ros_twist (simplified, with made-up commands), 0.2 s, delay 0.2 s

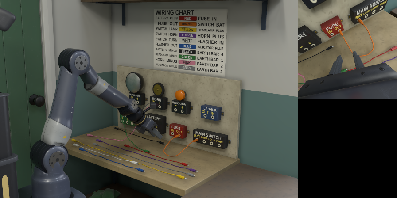R 592 -84 872, 68 -17 -71, -24 -97 0, 36. Base. Camera -749 -1180 1432, 74 63 -22, 65 -76 0

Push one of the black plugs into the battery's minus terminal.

twist: {linear: {x: -0.008, y: 0.156, z: -0.013}, angular: {x: 0.00, y: -0.02, z: -0.37}}
gripper: {position: 0.061}
cmd_vel: {linear: {x: 0.000, y: 0.000}, angular: {z: 0.00}}
